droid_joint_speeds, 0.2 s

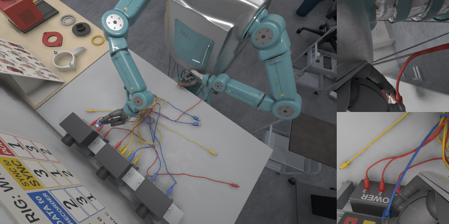R joints 92 -2 -113 66 43 -80 -55, 647 -86 135, 80 -59 -7, 4 18 -98, 2, tips 11 34 124, 16 56 126, 7 45 63. L joints 27 57 -88 137 3 -18 -51, 221 31 43, 66 -52 -55, 62 78 0, 1, tips 16 -37 124, 17 -59 125, 6 -45 63. Torso joints 264. Base. Camera 658 249 809, -31 -20 -93, -62 78 4

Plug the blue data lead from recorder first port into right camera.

[-0.02, -0.06, -0.02, -0.13, 0.00, 0.03, -0.13, 1.00, -0.006, -0.049, 0.032, -0.016, 0.054, 0.039, 0.000, 0.006, -0.004, 0.00, 0.00, 0.00, 0.00, 0.00, 0.00, 0.00, 1.00, 0.000, 0.000, 0.000, 0.000, 0.000, 0.000, 0.000, 0.000, 0.000, 0.000, 0.000, 0.000, 0.00]
